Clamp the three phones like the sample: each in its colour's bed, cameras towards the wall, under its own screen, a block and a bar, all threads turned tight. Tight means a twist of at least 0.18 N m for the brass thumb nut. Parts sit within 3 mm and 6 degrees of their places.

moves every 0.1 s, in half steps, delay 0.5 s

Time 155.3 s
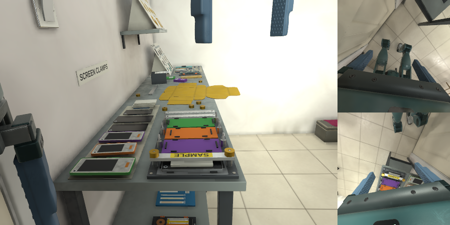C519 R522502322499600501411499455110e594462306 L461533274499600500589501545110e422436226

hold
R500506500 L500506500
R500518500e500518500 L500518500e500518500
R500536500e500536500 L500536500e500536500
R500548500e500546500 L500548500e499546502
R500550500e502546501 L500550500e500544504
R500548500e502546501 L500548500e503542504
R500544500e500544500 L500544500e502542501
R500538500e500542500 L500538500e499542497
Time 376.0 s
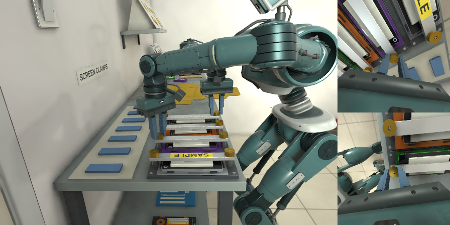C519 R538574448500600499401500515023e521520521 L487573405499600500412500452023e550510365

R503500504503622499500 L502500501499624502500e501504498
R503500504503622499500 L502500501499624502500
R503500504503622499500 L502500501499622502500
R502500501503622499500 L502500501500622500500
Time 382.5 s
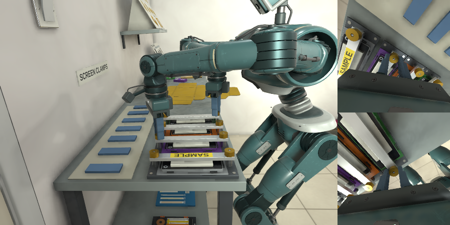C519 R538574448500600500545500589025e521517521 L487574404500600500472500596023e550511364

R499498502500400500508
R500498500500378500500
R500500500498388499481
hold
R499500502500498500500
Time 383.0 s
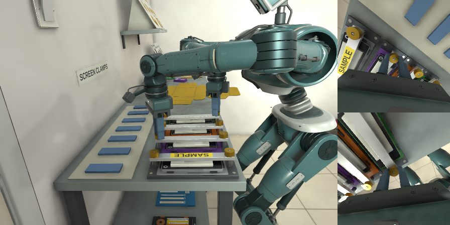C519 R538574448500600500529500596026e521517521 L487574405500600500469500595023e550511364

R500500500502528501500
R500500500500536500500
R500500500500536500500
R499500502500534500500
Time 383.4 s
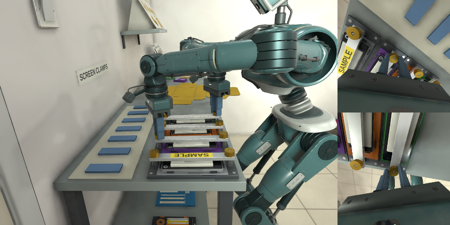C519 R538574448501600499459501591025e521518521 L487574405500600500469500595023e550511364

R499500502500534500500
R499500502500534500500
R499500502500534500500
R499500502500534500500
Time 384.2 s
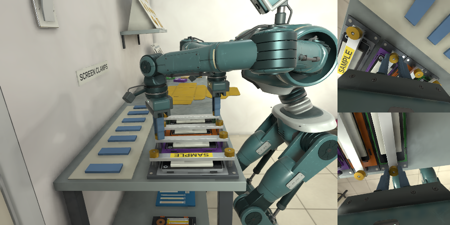C519 R539574448501600499502501600024e521518521 L487574405500600500468500595023e550511364

hold
hold
hold
hold
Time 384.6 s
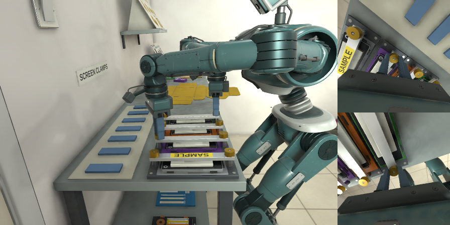C519 R539574448500600499526501596024e521517521 L487574405500600500468500595023e550511364

R500500500500498500512 L500500500500500500512
hold
hold
hold
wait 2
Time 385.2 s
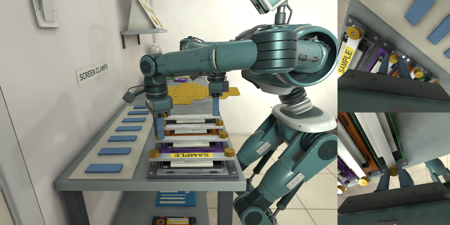C519 R538574448500600499522501598024e521517522 L487574405500600500468500595023e550511364

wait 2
R500496500 L500496500
R500476500 L502476501
R493452501500500500503 L507452499500498500503
R462448503500504500500 L536446496500486500500
R427458506500506500500 L571458494500472500500
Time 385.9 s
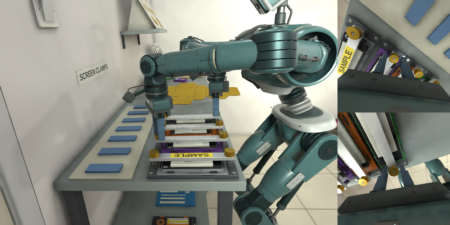C519 R538574448500600499521501598036e521517521 L487574404500600500468500595035e550511364

R404478507500506500500 L596480493501464498500
R397498508500508500500 L605498493501460498500
R393508508500508500500 L608506490501458498500e575510455
R393508508502508501500 L608508490501458498500e576510461
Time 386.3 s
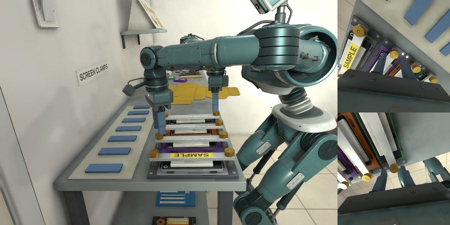C519 R535566448500600499522501598039e521513522 L490566404500600500465500594038e552509363

R393506508501508503500 L607508492501458498500
R397508508501506503500 L606508491501458498500
R418516507499506502500 L584514494501468498500
R444524505 L558522496501478498500
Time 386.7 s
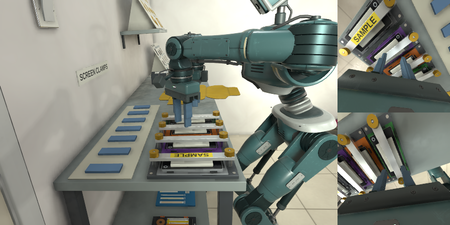C519 R517564450501600499527501596039e521513525 L508564403499600500443500582038e563509355

R470526501 L530526498
R489524499 L512524499
R500522500 L502522501
R503522499 L500522500
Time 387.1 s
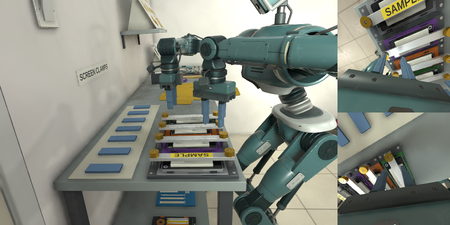C519 R495565452500600500532500595039e521515523 L530565401499600500421499562038e580513347

R501518498 L500518500
R500512500 L500512500
L500506500
hold
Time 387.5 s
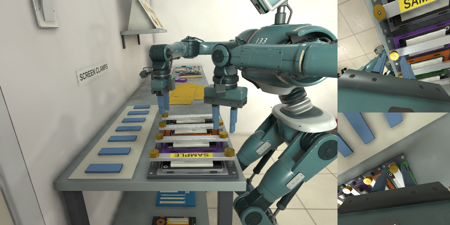C519 R490571452500600499533500595039e521518521 L536571401500600500418500557038e586517345

hold
R500500500500514500475 L500500500500512500475
R500500500500528500500 L500500500500526500500
R500500500500534500500 L500500500500534500500
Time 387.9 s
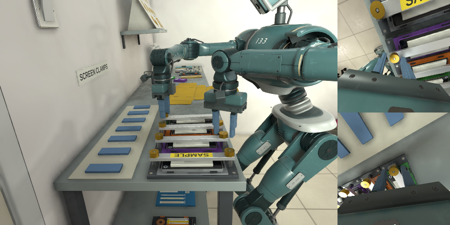C519 R490574452500600499533501594039e521519521 L536574401500600500418500557038e586517345

R500500500500534500500 L501500498500536500500
R500500500503534499500 L501500498499534502500
R500500500503534499500 L503500499500534500500
R500500500500536500500 L503500499500534500500
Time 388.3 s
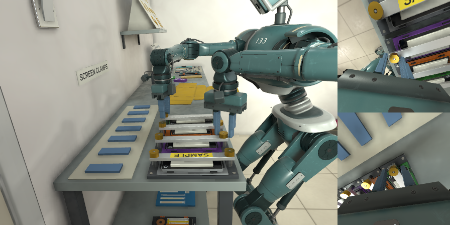C519 R490574452500600499539501592035e521519521 L536574401500600500421500561028e586518345

R500500500500534500500 L503500499498532499500
R500500500500492500500 L500500500500492500500
hold
hold
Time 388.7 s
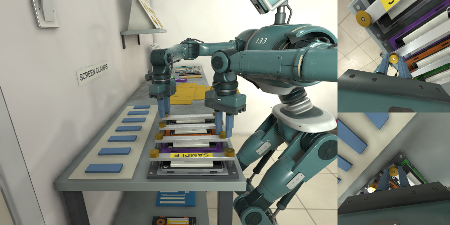C519 R490574452500600500563500578024e521519520 L536574401499600500442499581023e586518345

hold
hold
L500500500500514500500
L500500500500528500500
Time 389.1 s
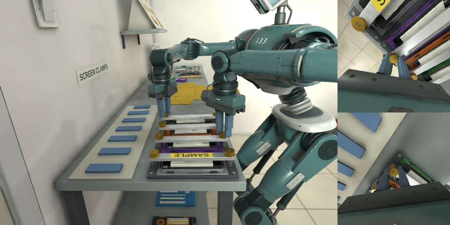C519 R490574452500600500566500575024e521519520 L536574401500600500444500583023e586518345

L500500500500534500500
L500500500500534500500
L500500500502536501500
R500500500500500500500 L500500500500500500500
hold
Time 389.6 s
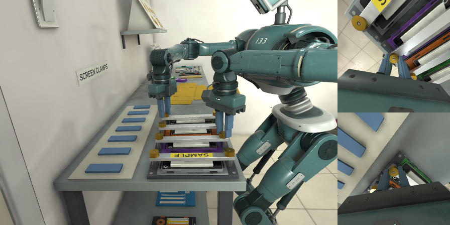C519 R490574452500600500565500576023e521519520 L536574401500600500452500588023e586518345

hold
hold
hold
R500500500500500500512 L500500500500498500512
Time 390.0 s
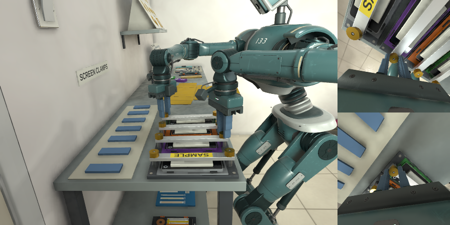C519 R490574452500600500565500576023e521519520 L536574401500600500466500594023e586518345

hold
hold
hold
hold
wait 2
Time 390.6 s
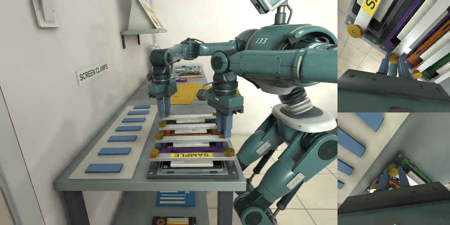C519 R490574452500600500565500576029e521519520 L536574401500600500463500593027e586518345

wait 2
R499482502 L500484500
R500456504 L497460501500500500503
R500440527 L481450511500494500500
R503442560 L458454525500484500500
R504458589 L434470540500476500500
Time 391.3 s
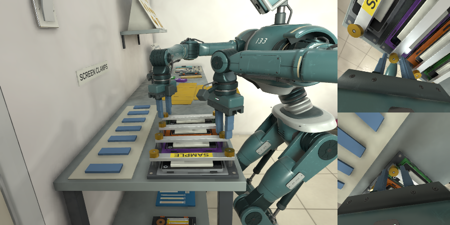C519 R490574452500600500565500576035e521519520 L536574401500600500462500593035e586518345

R502472605 L419488548500470500500e410466539
R504482610 L414502550501468498500e408472547
R504484610 L411506551500468500500e413476552
R504486597 L413508552500468500500
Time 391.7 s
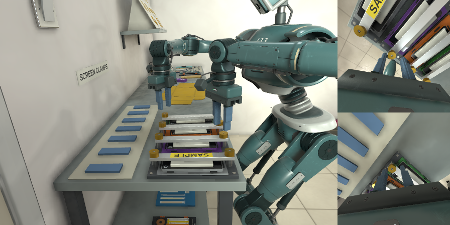C519 R490563458500600500565500576035e521514527 L532565403500600500458500591038e580515346

R501490577 L411508551499468502500
R500494547 L411508551499468502500
R502498519 L415508548500468500500
L431514539502474501500
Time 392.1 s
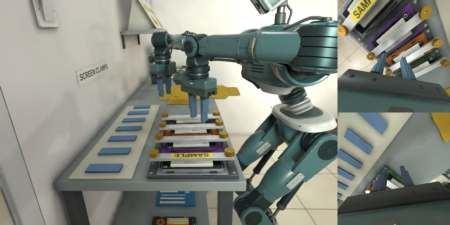C519 R491559478500600499565501576035e521512544 L516563412501600500441500581038e566510353

L453520525501484503500
L476524512501492503500
L491524504
L497522501
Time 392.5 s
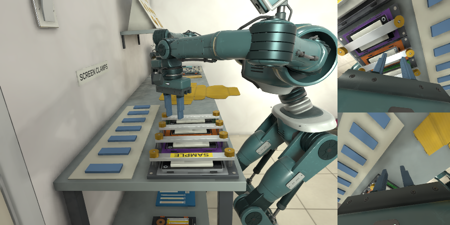C519 R491557492500600499565501576035e525511559 L495565424501600500422501562038e546508369

L500520500
L500518500e499500502
L501514498
L500506500
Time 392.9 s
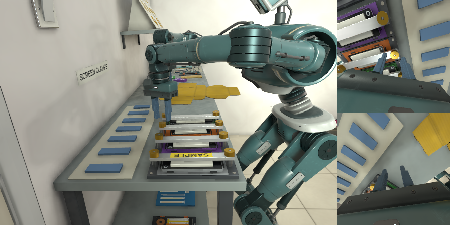C519 R491557492500600500565500576035e524511559 L489569428500600500417500556038e541510374

hold
L500502500
hold
L500500500500500500475
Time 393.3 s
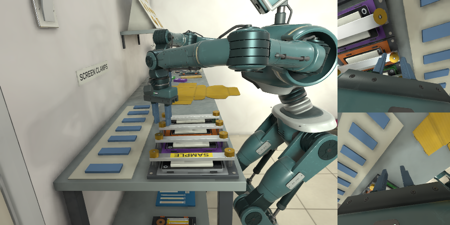C519 R491557492500600500565500576035e524511559 L489573428500600500417500556038e541510374

L500500500500508500500
L500500500500522500500
L500500500500532500500
L503500499498534499500
L503500499498528499500
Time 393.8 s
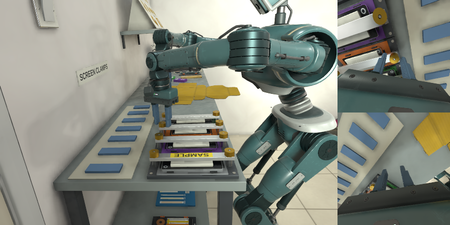C519 R491557492500600500565500576035e524511559 L489574428500600500417500556034e541511374

L500500500500498500500
hold
hold
hold
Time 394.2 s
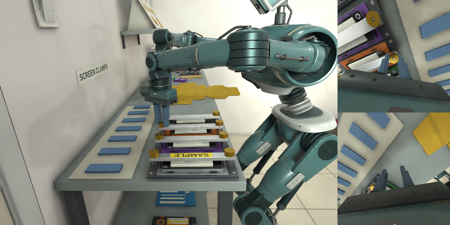C519 R491557492500600500565500576035e524511559 L489574428500600500429500571024e541511374

hold
R506482505500500500534 L500500500500500500512
R513464514
R519444521
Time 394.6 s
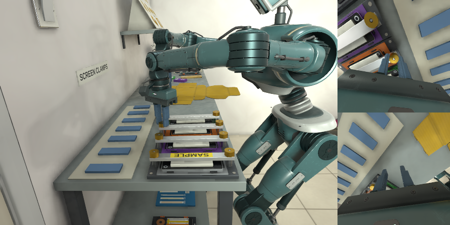C519 R491557492500600500565500576035e524511559 L489574428500600500428500570023e541511374

R521436524
R519442521
R514460516 L501496498500502500534
R507478508 L503476495
L505450489
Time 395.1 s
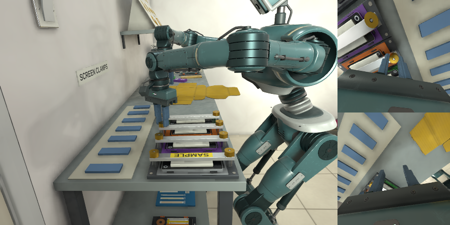C519 R494550494500600500565501576059e526508561 L489574428500600500428500570028e541511374

L510424485
L514408482
L513402480
L512406481e522458493
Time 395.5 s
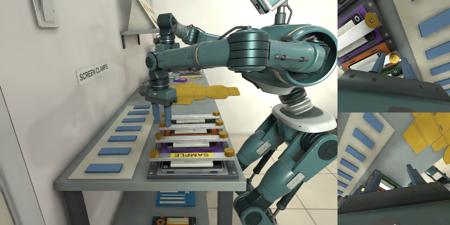C519 R497542498500600500565501576069e528505564 L489573428500600500429500570048e541511374

L511422483
L508442488
L504470493
L501490498
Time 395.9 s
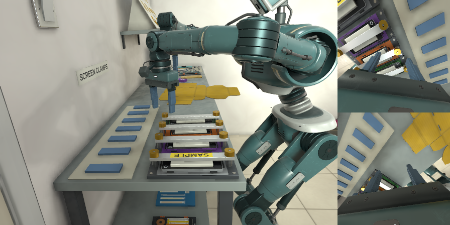C519 R497541498500600500565500576069e528504564 L491556425500600500429500570069e544506372

hold
hold
hold
hold
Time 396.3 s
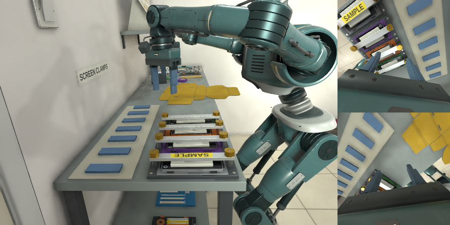C519 R497541498500600500565500576069e528504564 L493541421500600501429500570069e547499371

hold
hold
hold
hold
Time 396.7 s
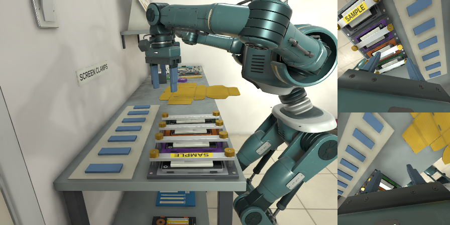C519 R497541498500600500565500576069e528504564 L493541421500600500429500570069e547498371

hold
hold
hold
hold
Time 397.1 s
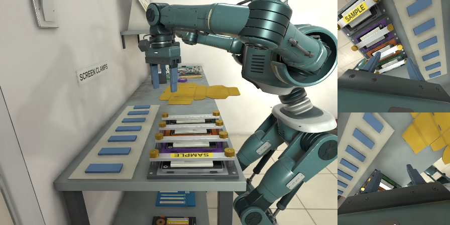C519 R497541498500600500565500576069e528504564 L493541421500600500429500570069e547498371

done
